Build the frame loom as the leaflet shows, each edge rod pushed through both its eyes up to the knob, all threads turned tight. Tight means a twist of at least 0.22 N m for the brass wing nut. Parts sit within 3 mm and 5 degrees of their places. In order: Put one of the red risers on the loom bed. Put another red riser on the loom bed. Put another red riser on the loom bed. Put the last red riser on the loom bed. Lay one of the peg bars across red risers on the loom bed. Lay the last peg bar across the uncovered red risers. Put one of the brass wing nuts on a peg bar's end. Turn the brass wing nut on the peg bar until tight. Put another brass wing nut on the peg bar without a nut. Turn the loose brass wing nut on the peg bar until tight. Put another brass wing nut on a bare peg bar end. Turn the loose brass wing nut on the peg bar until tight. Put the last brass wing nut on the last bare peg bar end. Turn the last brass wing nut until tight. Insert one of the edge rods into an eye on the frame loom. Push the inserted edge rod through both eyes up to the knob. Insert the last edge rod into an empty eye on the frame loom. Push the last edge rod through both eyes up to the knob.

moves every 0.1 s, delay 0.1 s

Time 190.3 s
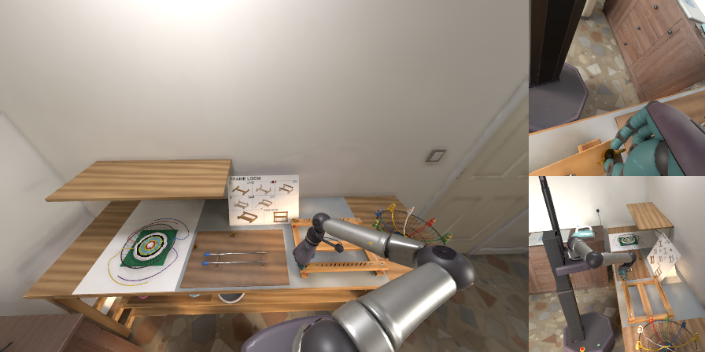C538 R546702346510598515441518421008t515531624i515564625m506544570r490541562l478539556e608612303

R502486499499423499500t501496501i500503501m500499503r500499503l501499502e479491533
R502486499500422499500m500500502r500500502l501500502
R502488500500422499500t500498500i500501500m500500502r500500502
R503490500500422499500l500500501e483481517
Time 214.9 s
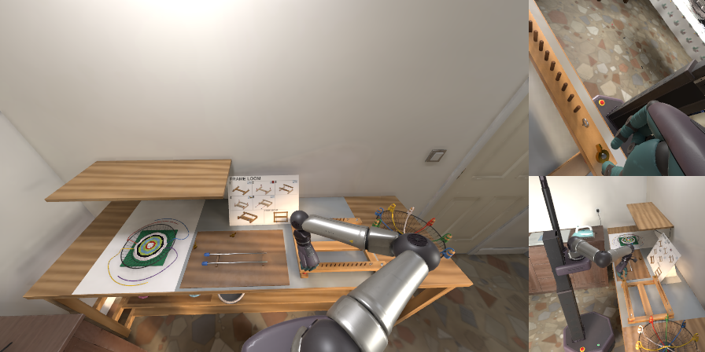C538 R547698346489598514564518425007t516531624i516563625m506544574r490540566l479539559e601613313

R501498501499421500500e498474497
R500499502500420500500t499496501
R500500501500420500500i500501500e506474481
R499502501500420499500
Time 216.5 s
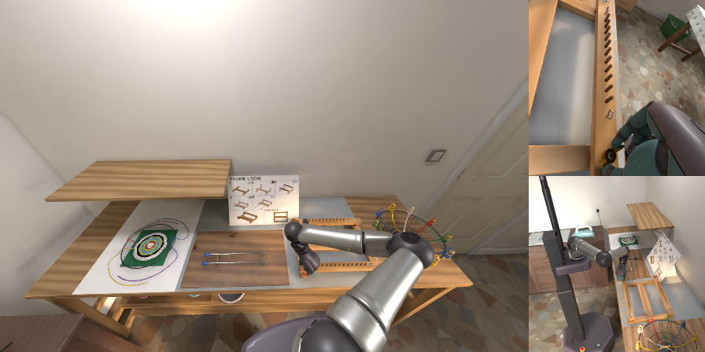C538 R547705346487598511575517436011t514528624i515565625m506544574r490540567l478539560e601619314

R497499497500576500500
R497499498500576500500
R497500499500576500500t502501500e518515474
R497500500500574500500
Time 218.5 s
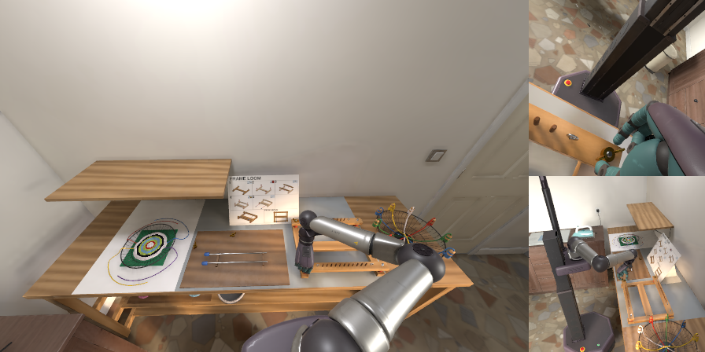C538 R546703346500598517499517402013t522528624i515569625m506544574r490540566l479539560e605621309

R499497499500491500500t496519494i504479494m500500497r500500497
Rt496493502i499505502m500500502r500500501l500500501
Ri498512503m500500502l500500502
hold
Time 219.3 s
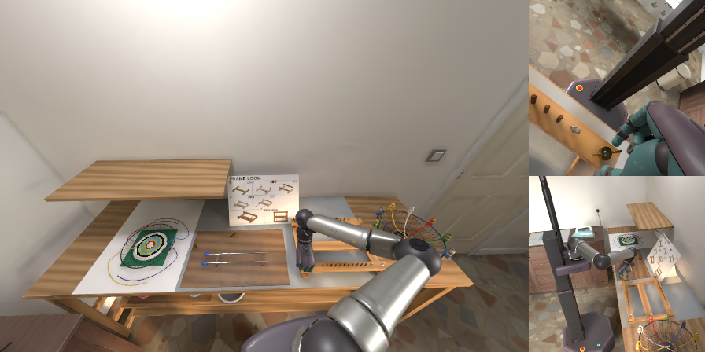C538 R545699347499599517509517402013t515527625i515567625m507543575r490540566l479539560e603619311

R473484514501470496500i500495500
R466492518501461494500t501508498i501492498m500500499r500500499l500500499
R462497521502458494500t500501500i500499500r500500501l501500500e451480548
R461500522502456493500t500499500i500501500r500500501l500500501e449479545
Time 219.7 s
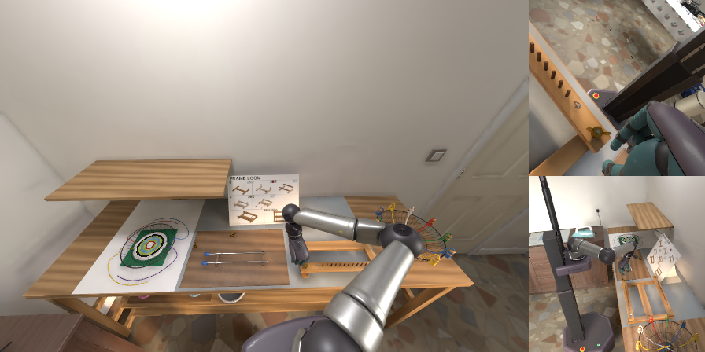C538 R536695353497598517545517412002t516535624i516560625m507543574r490540566l479539559e593614323

R461501522502456494500l500500501
R461503522502456494500m500500501
R461504522502456494500r500500499
R461505522502456494500
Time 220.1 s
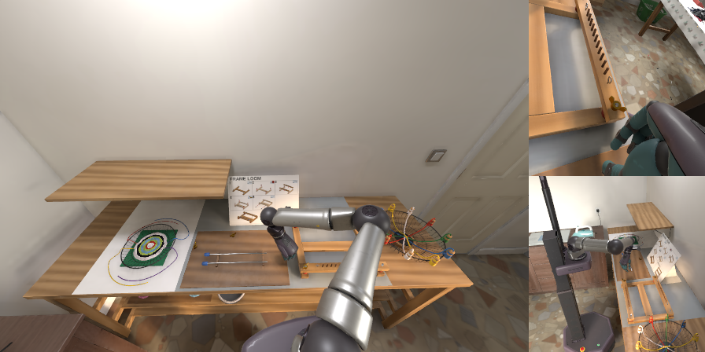C538 R523697360495598518583514445006t515532624i516562625m507543574r490540567l479539560e577610336

R461506522502456493500e457497522
R461507522502457494500
R461508522502457494500
R462508522502457494500
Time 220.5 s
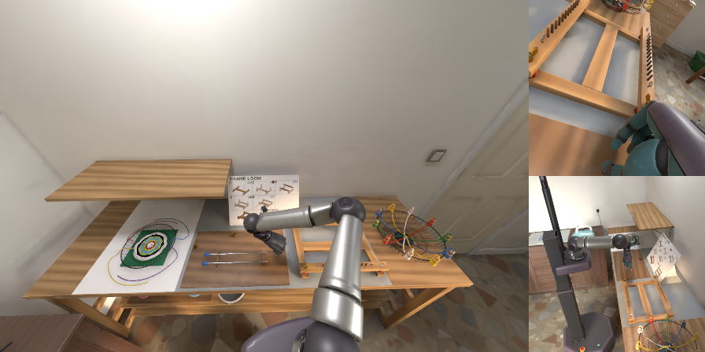C538 R510699368494598516599508491006t515532624i516562625m507544575r490540566l479539560e563609342

R462509522502456494500
R462509522502456494500e472497508
R462509522502456494500e476497506
R462508522502456494500e478498505
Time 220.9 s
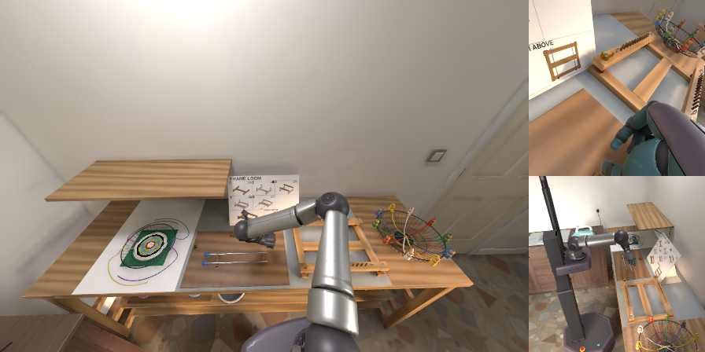C538 R498702375493599514592501540006t515532624i516562625m507544575r490540566l479539560e553607345

R462508522502456494500e479498504
R462508522502456494500e483497503
R462509522502456494500e486497502
R462508522502456495500e489498501
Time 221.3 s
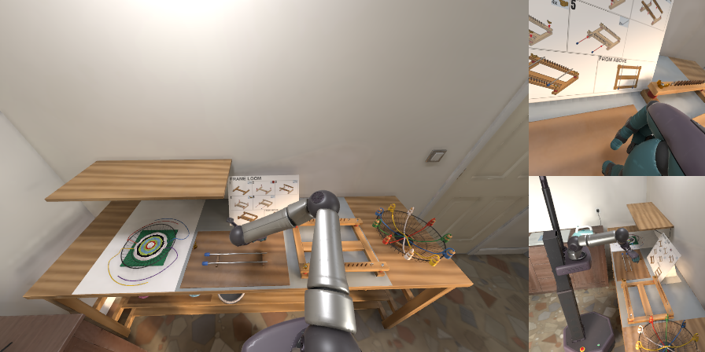C538 R485706383493599512561494579006t515532624i516562625m507544575r490540566l479539560e546607347

R462508522502456495500e491498501
R463508522502457495500e493499501
R463508523502457495500e493500501
R463509522502456495500e493502501
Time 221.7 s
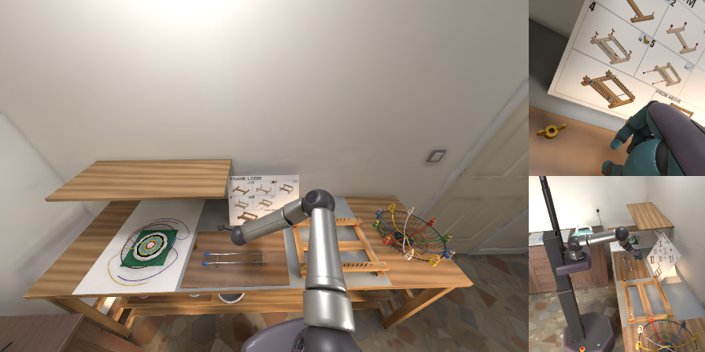C538 R473709390494599511516490598006t515532624i516562625m507544575r490540566l479539560e543606347

R463508522502457495500e492501501
R466507520502460495500e488503502
R471506518502466496500e487503502
R480504512501477498500e491501501
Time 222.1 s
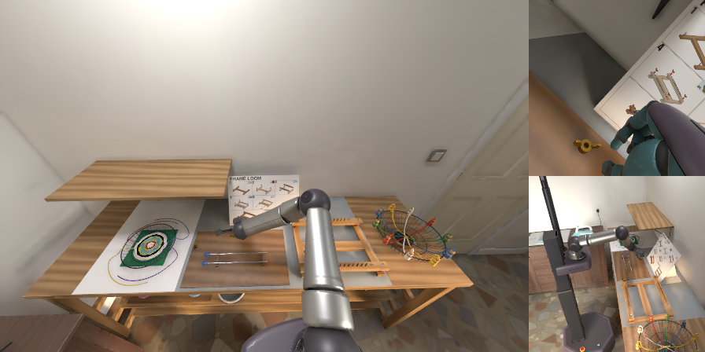C538 R461712397496599511470489595006t515532624i516562625m507544575r490540566l479539560e539606347

Re495503501
R498499502500496500500
hold
R501499499
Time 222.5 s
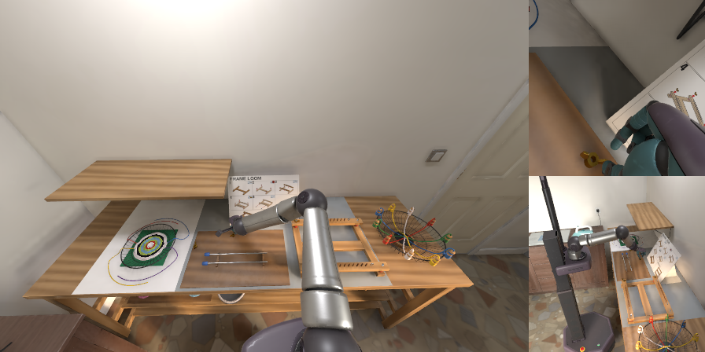C538 R458712399496599510460489591006t515532624i516562625m507544575r490540566l479539560e538606347

hold
hold
hold
R502499499
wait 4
R501507500500499501500
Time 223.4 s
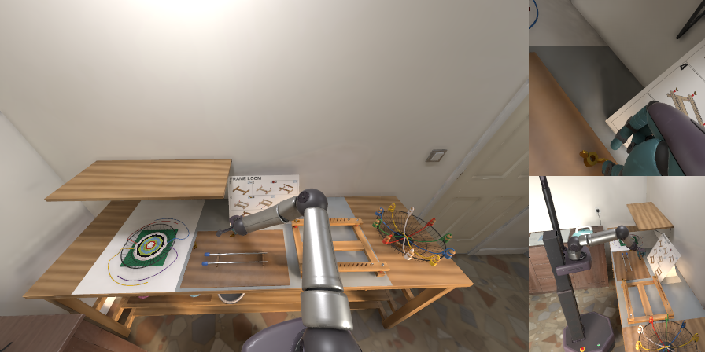C538 R459712399496599510460489591006t515532624i516562625m507544575r490540566l479539560e538606347

R501514500
R502518500
R501516500
R501510500
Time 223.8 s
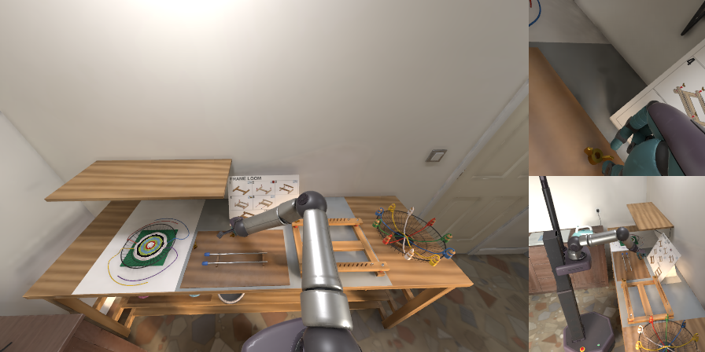C538 R459717399495599510459489591006t515532624i516562625m507544575r490540566l479539560e538610348

hold
hold
R501500499t500505500i500495500
hold
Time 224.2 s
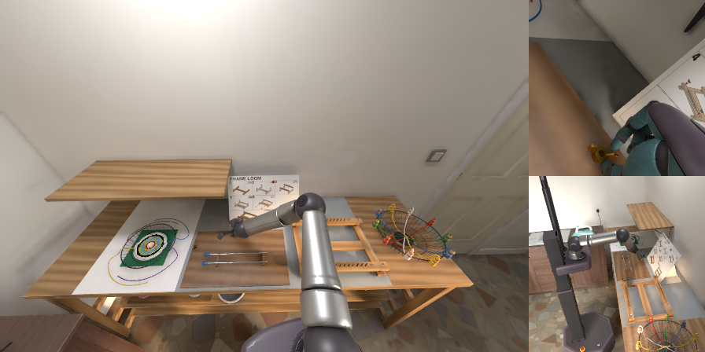C538 R459718399495599510459489591005t515532624i516561625m507544575r490540566l479539560e538611348

Rt500505500
Rt500505500i501495500
Rt500504500i501495500
Rt500504500i501495500
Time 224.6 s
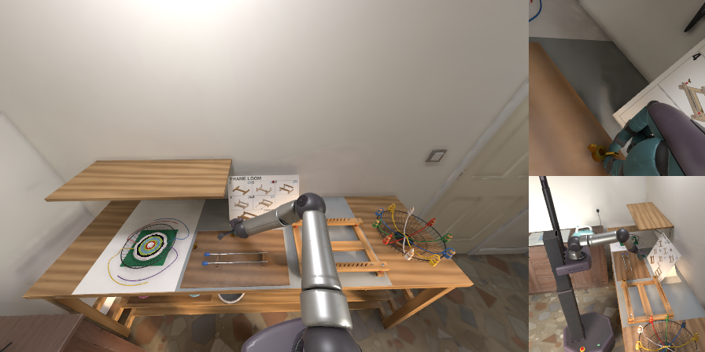C538 R459718399495599510459489591000t515538625i516555626m507544575r490540566l479539560e538612348

Rt500502500
Rt500505498i500495498m500500499l500500499
Rt501507497i501493497m500500497r500500497l501500497
hold
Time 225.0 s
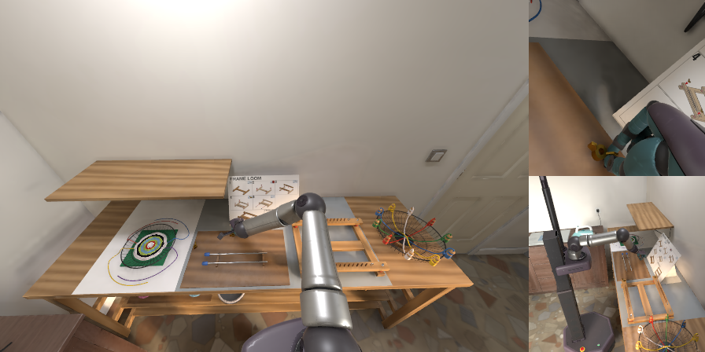C538 R459718399495599510459489591000t515539624i516554626m507544574r490540565l479539559e538612348

Rt500509498i501492498m500500497r500500497l501500497
Rm500500497r500500497l500500497
Rm500500497r500500497
Rt501508497m500500497r500500497l500500498
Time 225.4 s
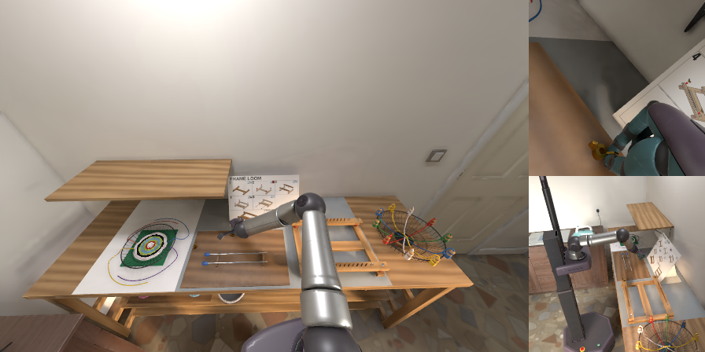C538 R459718399495599510459489591000t515540625i516554626m507544570r490540561l479539555e538612348

R501497499
R502483499m500500497r500501498l500501498
R506468499500501500500e506474495
R520458497500509500500e515466492
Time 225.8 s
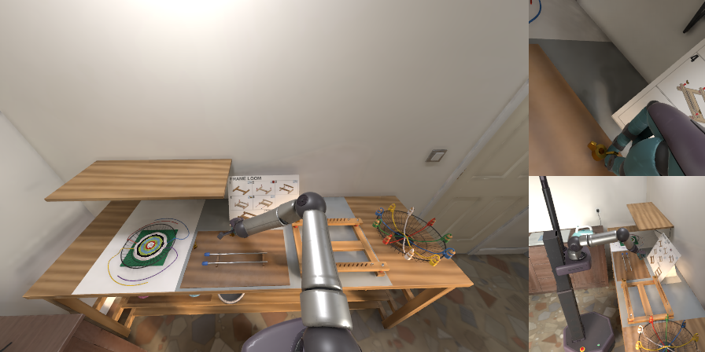C538 R459715399495599510459489591000t515540624i516554626m507544566r490541559l479540553e539608348

R537458495500519500500m500501498r499501499l500501499
R553465493500528500500
R562472492500533500500
R566477491500535500500e525477488
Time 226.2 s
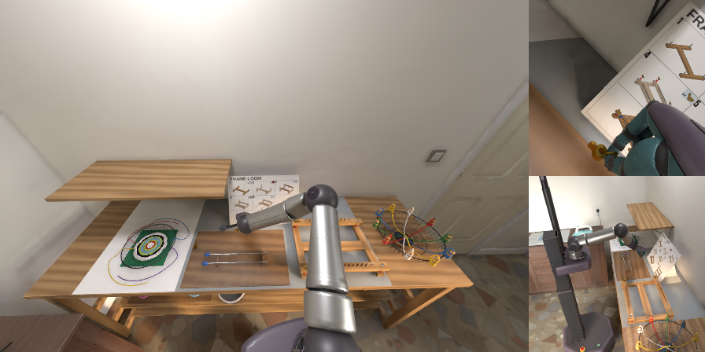C538 R473703398498599511483488598000t515540624i516554626m507545564r490541558l478541552e546597344

R567479491500535500500e525479487
R566479491499535500500e523481487
R564481491499534500500e520482487
R554483492499529499500e516485489
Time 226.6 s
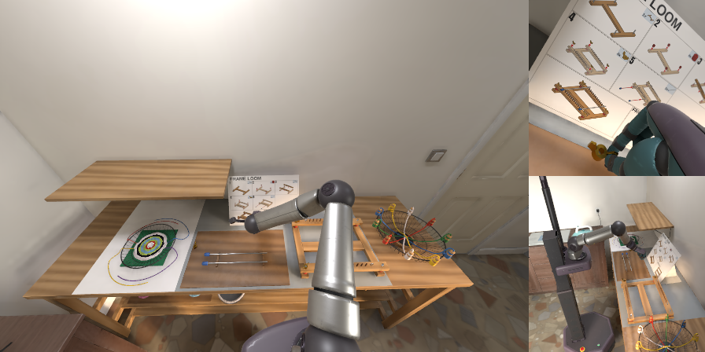C538 R494696395501599511522489597000t515540624i516554626m507545564r490541558l478541552e554590340

R542487494500522499500
R526492496500514499500
hold
hold
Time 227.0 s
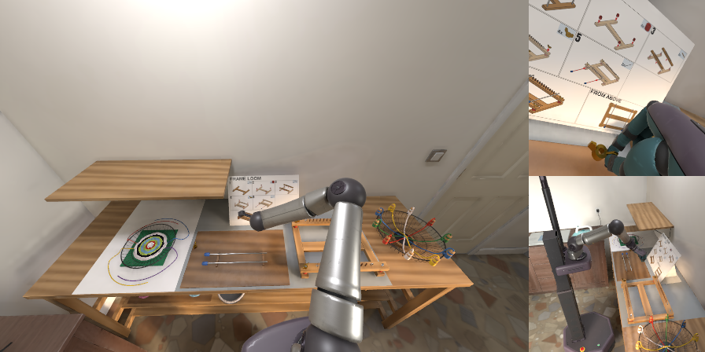C538 R505693394504599510541489590000t515540624i516554626m507545564r490541558l478541552e557587337

hold
hold
B500499500
B500493498
B499482493
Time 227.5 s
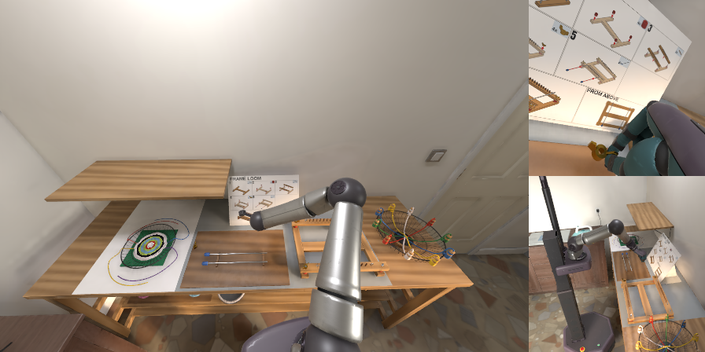C538 R505693394505599510542489590000t515540624i516554626m507545564r490541558l478541552e558587338

B499468488
B499456484
B499445481
B498438479
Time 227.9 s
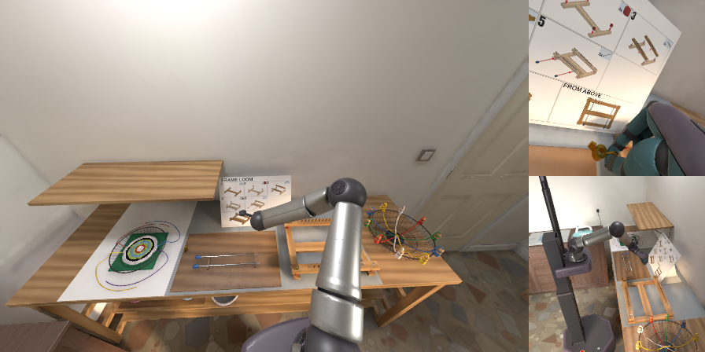C538 R506693394505599510542489590000t515540624i516554626m507545564r490541558l478541552e562587338

B497433477
B497432476
B497433476
B498438477
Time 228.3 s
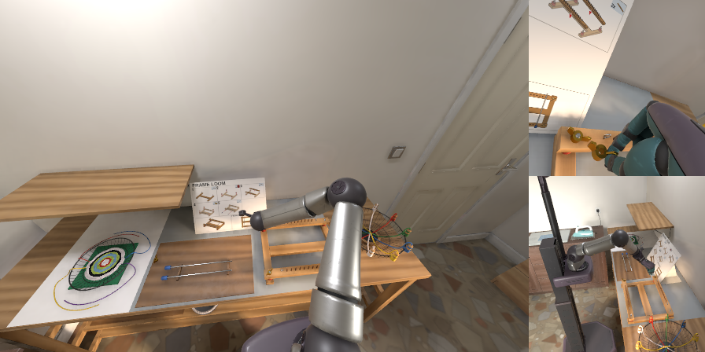C538 R505693393505599510542489590000t515540624i516554626m507545564r490541558l478541552e561587338

B498445480
B499454483
B499465488
B500478492
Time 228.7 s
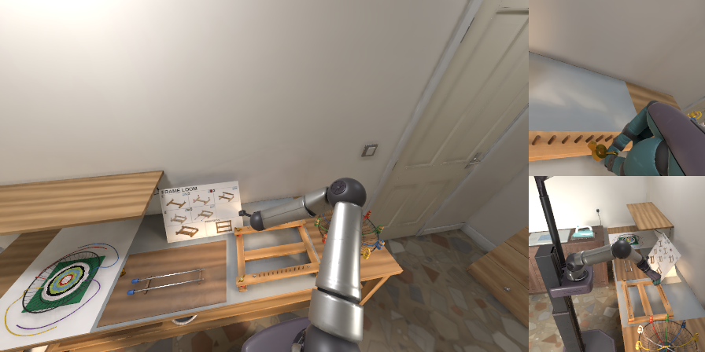C538 R505693393504599510542489590000t515540624i516554626m507545564r490541558l478541552e558587337

hold
hold
hold
hold
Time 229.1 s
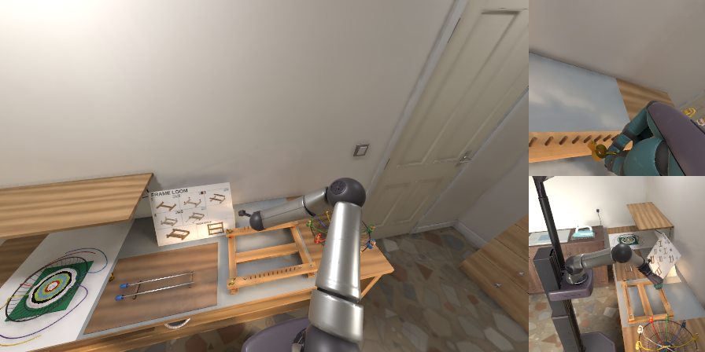C538 R505693393505599510541489590000t515540624i516554626m507545564r490541558l478541552e557587337

hold
hold
hold
hold
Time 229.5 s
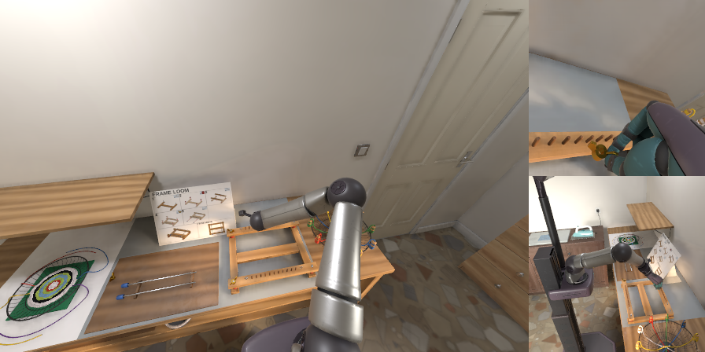C538 R505693394505599510542489590000t515540624i516554626m507545564r490541558l478541552e557587337

R503499500
R516499505500502500500
R533500511501503500500
R550500518501505501500t502507498i502491497r500501500
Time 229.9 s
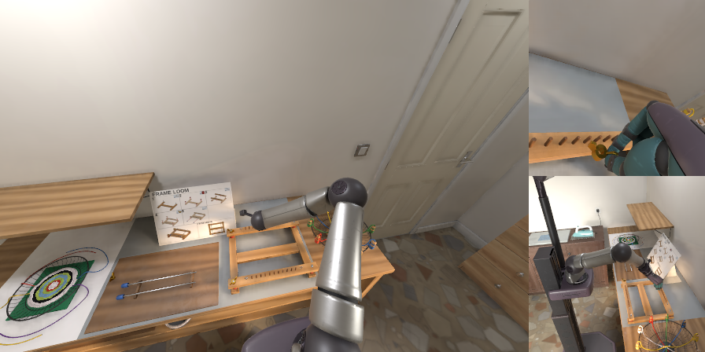C538 R509693395505599510543489590000t515540624i516554626m507545564r490541558l478541552e559587337

R561500522502506501500e532500486
R567500524502507501500e534501485
R568501524502507501500e533503485
R565504524502507501500e529505487
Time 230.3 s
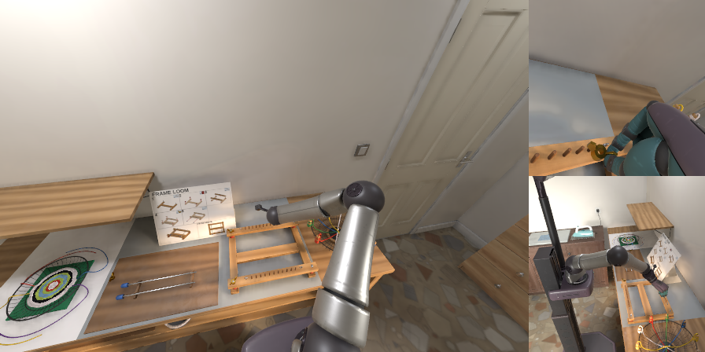C538 R529693403505599512549488586000t516539625i517553626m507545564r490542558l478541552e569587332

R560508522502507501500e524509491
R543515515502506501500
R525519508502505501500
R510516503
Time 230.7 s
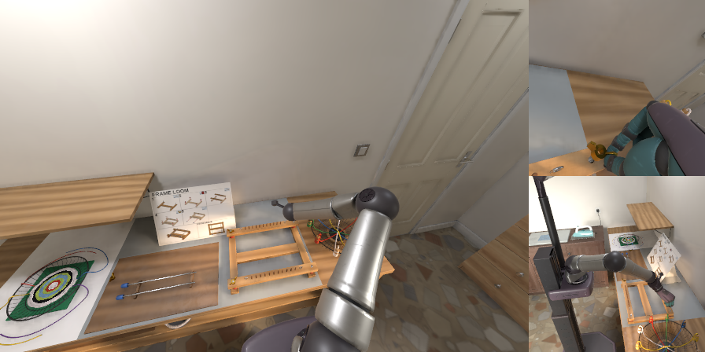C538 R545697409504599513555487582000t516539625i517553626m507545564r490542558l478541552e575591330

hold
hold
hold
hold
hold
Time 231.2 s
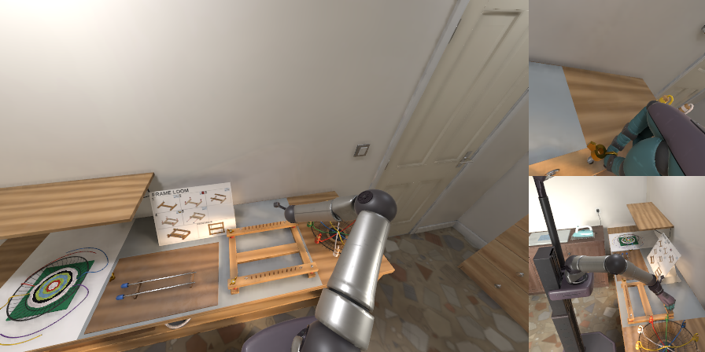C538 R546700409504599514556486582000t516539625i517553626m507545564r490542558l478541552e575592331

hold
R499499499
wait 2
R499502499498500499500
R499504498497501498500
R500506499
R500505499
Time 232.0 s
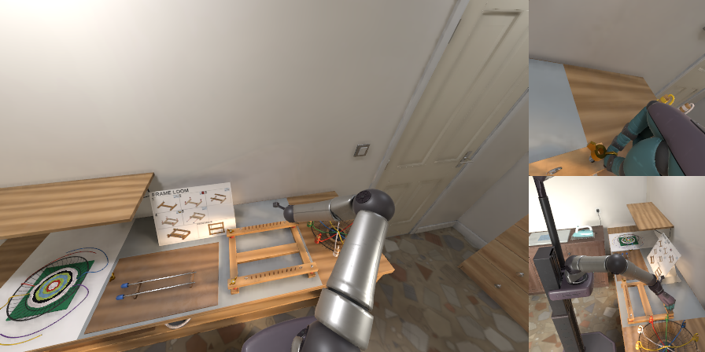C538 R546701409506599511557488581000t516539625i517553626m507545564r490542558l478541552e574593332

R500504499
R500502499
R501501499
R501501499
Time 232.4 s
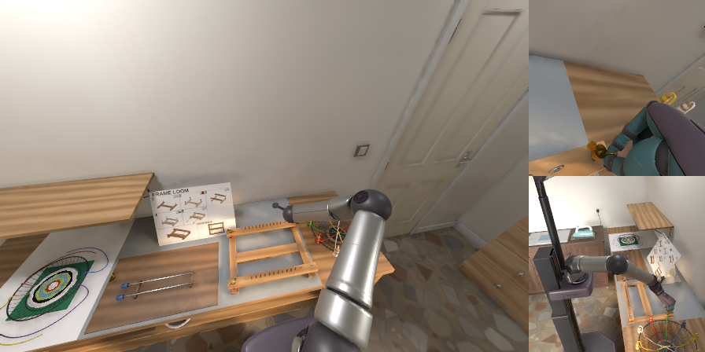C538 R546702409506599511557488581000t516539625i517553626m507545564r490542558l478541552e574594332

R500501498
R499501498
hold
R499501499
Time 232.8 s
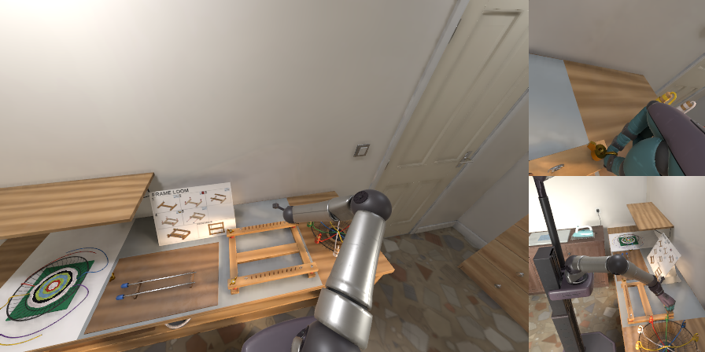C538 R546703409506599511557488581000t516539625i517553626m507545564r490542558l478541552e574594333

hold
hold
hold
R500499499
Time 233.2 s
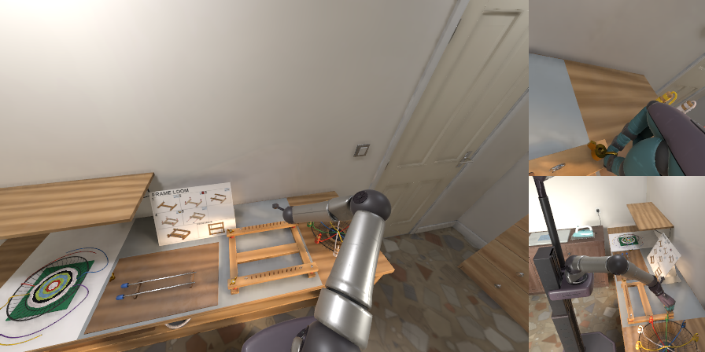C538 R546703409506599511557488581000t516539625i517553626m507545564r490542558l478541552e574594333

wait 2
R500500499499498500500
R500502499499496501500
hold
R500503499500499501500
R499501498500509500500
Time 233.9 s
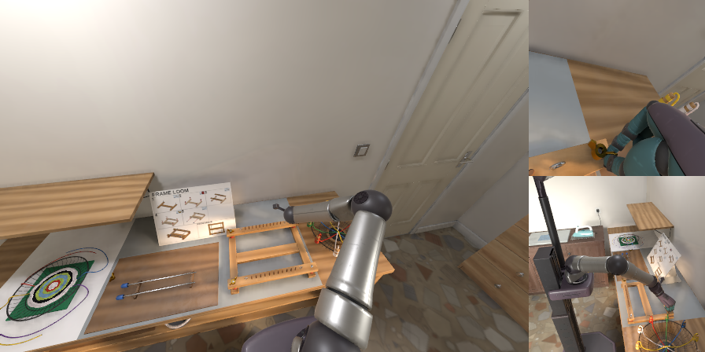C538 R546704409505599510554489583000t516539625i517553626m507545564r490542558l478541552e574594332

R497501497500521500500e487511511
R495501496500539500500
R493501494500555500500
R490500494500567500500
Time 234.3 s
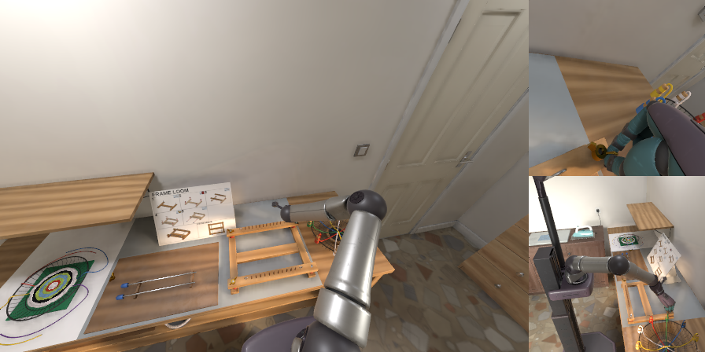C538 R545704409507599509574489566000t515540625i517553626m507545564r490542558l478541552e568598337

R488501493499572499500e450543530
R486501495499573499500e450550526
R486501497499572500500
R488501499499565500500
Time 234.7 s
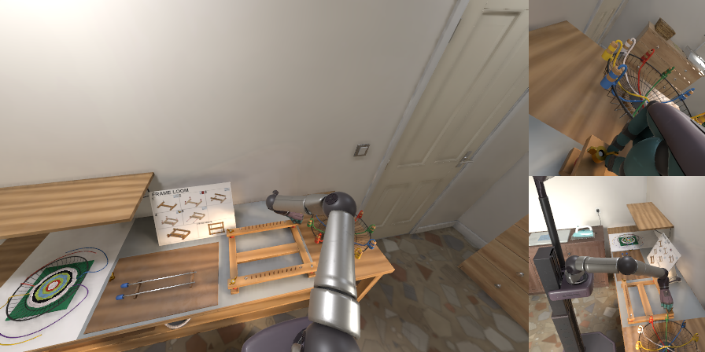C538 R543704407512599501599488494000t515540624i517554626m507545564r490542558l478541552e553612346

R490500500499556500500
R492500501499549500500
R494500500500537500500
R496501499500523500500
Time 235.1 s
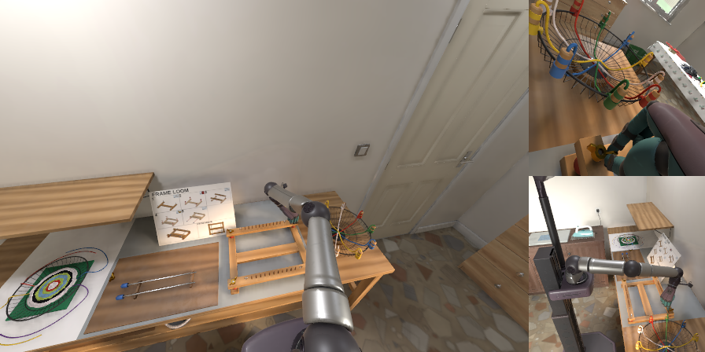C538 R540704408510599494577488437000t516540624i517554626m507545564r490542558l478541552e539627349

hold
hold
hold
hold
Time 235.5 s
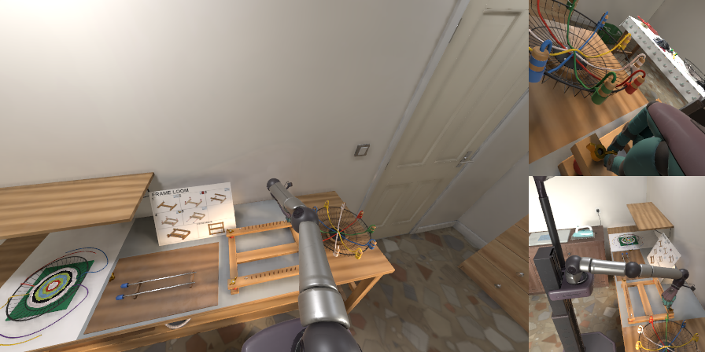C538 R539704408509599492567488427000t516540625i517553626m507545564r490542558l478541552e536630349

Rt501505499i500494498
Rt500501500i500498500
Rt500499500i500501500
Rt500497500i500503500
Rt500495500i500506500m500500501
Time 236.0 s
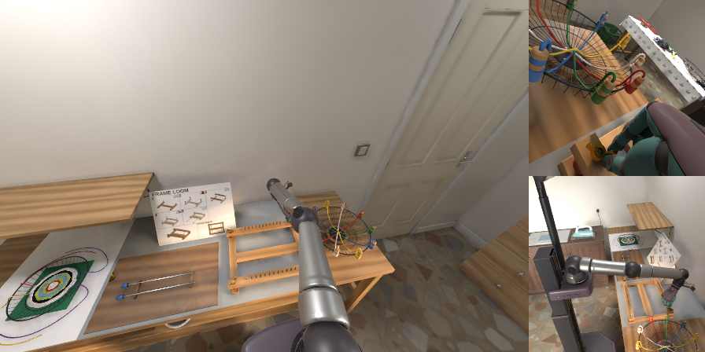C538 R539704408509599492567488427000t516539625i517555626m507545564r490542558l478541552e536630349

Rt499487500i498514499m500499505r500500503l500500503
Rt499490500i498512499m500500506r500500504l500499503
Ri498507499m500501504r500499504
Rm499501503r500500503l500500502
